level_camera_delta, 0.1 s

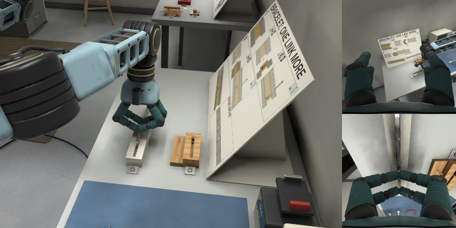R -58 489 585, -2 99 -16, 99 0 -13, 0, tips 19 -6 108, 19 7 109, -19 7 109, -19 -7 109. L -171 135 839, 89 30 -36, -41 15 -90, 112, tips 19 66 131, 19 -66 131, -19 -66 131, -19 66 131. Base. Camera 527, 2 60 80, 100 -3 0

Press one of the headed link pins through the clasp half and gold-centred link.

R500507490499498500500t500501500i500498498m500499498r500502498 L500500499500500500500 B500500500
